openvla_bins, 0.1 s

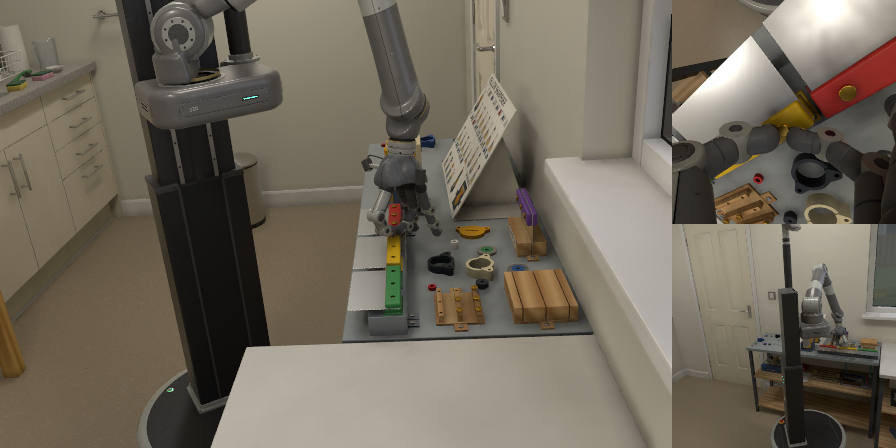R 127 22 1498, -5 96 26, 72 -14 68, 5, tips 0 -16 158, 30 100 174, 0 12 160, -30 107 171. Base. Camera 1457, -10 -91 -39

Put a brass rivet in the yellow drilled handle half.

128 128 128 128 128 128 12 128 127 128 128 128 128 128 129 128 128 128 128 128 128 128
